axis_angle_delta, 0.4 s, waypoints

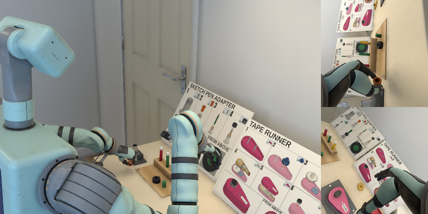R 499 -132 225, 0 0 -100, 100 0 0, 81, tips 13 -10 103, 18 89 104, 3 90 105. L 548 297 41, 42 35 -84, -74 67 -9, 4, tips 13 -27 104, 13 -52 106, 5 -37 56. Camera -273 -811 851, 61 69 -38, 75 -66 0

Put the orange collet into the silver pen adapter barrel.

right position: 0.0 0.0 0.0; thumb: 0.0 0.0 0.0
left position: 0.7 -0.6 0.3; rotation: -0.83 0.24 0.50 17.4; gripper: 0.0; thumb: 0.1 -0.5 -0.1; index: 0.1 0.5 -0.1; middle: 0.0 0.0 0.0
